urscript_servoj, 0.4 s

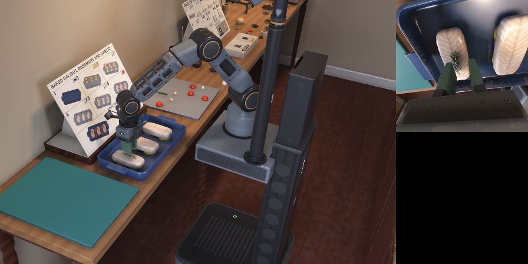R joints -52 34 94 0 52 51, 365 386 957, 0 0 -100, 1 -100 0, 26. Torso joints 517. Base. Camera -406 1572 1993, 32 -76 -56, -90 -43 6
servoj([-0.9033, 0.5858, 1.6408, -0.0036, 0.9158, 0.8920])
rq_move(185)
set_torso([0.517])
set_base([0.000, 0.000, 0.0000])

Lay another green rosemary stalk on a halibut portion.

servoj([-0.7237, 0.4270, 1.8576, -0.0049, 0.8599, 0.7142])
rq_move(163)
set_base([0.000, 0.000, 0.0004])
